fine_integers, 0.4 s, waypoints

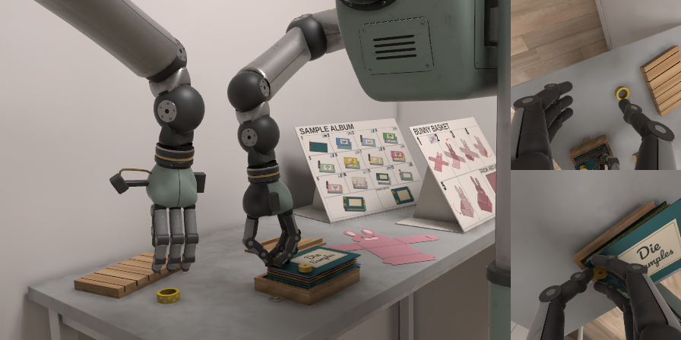R 350 32 65, -5 -7 -100, -56 -82 9, 17, tips 0 -12 143, 23 3 142, 0 23 148, -23 2 142. L 398 255 127, 22 2 -98, 88 -44 19, 69, tips 0 44 145, 23 -43 147, 0 -43 147, -23 -43 147. Base. Camera -289 830 376, 64 -76 -14, -77 -64 -4
34981,3229,6480,29228,-9039,-441,1732,0,-1161,14338,2303,266,14174,0,2341,14823,-2303,226,14209,39831,25506,12657,25650,15999,3005,6949,0,4432,14518,2303,-4289,14657,0,-4287,14650,-2303,-4293,14655,0,0,0

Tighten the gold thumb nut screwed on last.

34980,3221,6522,28983,-9776,-488,269,0,543,13519,2303,253,14177,0,-377,13810,-2303,214,14212,39820,25508,12659,25652,16000,3009,6991,0,4402,14519,2303,-4321,14659,0,-4319,14652,-2303,-4326,14657,-7,-1,-1
